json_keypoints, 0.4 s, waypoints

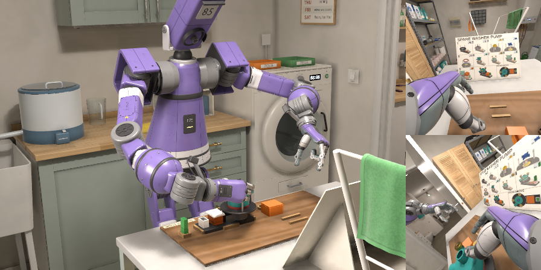R 484 -72 142, -59 73 -34, 78 63 0, 19, tips 15 23 125, 16 71 125, 7 44 74, -10 41 66. L 483 194 165, 12 -46 -88, -97 -25 0, 45, tips 15 -6 125, 15 -88 126, 6 -44 74, -10 -40 66. Base. Camera 1665 -889 665, -84 49 -24, 51 86 -3
{"right": {"points": [555.3, -160.0, 183.2, 469.1, -84.9, 142.0, 499.7, -60.1, 142.0], "thumb": [15.0, 22.9, 124.6], "index": [15.5, 71.1, 125.3], "middle": [6.5, 43.6, 74.5], "ring": [-9.9, 40.6, 66.0]}, "left": {"points": [468.8, 248.4, 270.7, 451.4, 185.6, 164.7, 514.5, 201.9, 164.8], "thumb": [15.1, -5.8, 124.6], "index": [15.2, -88.1, 125.6], "middle": [6.4, -43.8, 74.2], "ring": [-9.9, -39.9, 66.2]}, "base": [0.0, 0.0, 0.000]}

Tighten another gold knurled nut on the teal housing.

{"right": {"points": [556.6, -159.2, 160.0, 470.5, -84.0, 118.7, 501.1, -59.3, 118.7], "thumb": [15.0, 22.9, 124.7], "index": [15.5, 71.0, 125.3], "middle": [6.5, 43.7, 74.6], "ring": [-9.8, 40.4, 65.2]}, "left": {"points": [468.7, 248.3, 270.7, 451.3, 185.6, 164.8, 514.4, 201.8, 164.8], "thumb": [14.8, -6.1, 124.5], "index": [15.2, -88.5, 125.5], "middle": [6.4, -43.8, 74.3], "ring": [-9.7, -40.2, 65.7]}}
